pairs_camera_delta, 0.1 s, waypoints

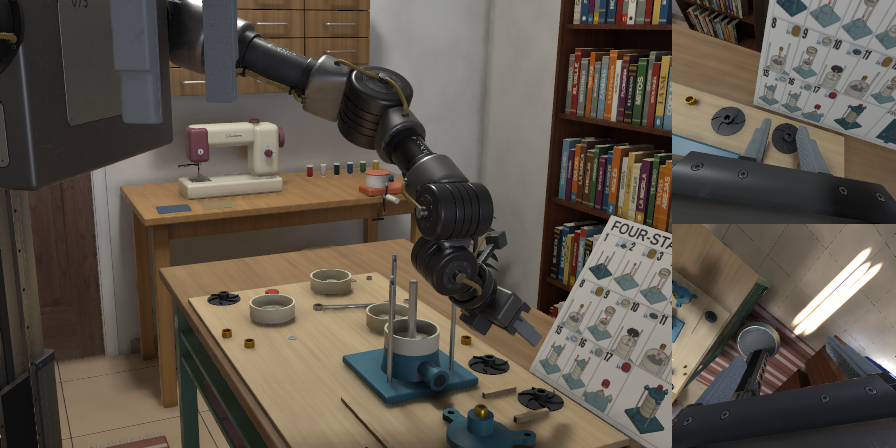R -94 -83 472, 0 97 26, -22 25 -94, 110. L 284 165 1145, 65 54 54, 50 23 -83, 36. Base. Camera 579, 0 -97 -26

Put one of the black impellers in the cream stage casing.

R: position x=+0 y=-1 z=+0 | L: position x=+24 y=+56 z=+0 rotation rx=+0.3 ry=-0.8 rz=-1.3 | base forward=+1 left=+0 turn_left=-0.1
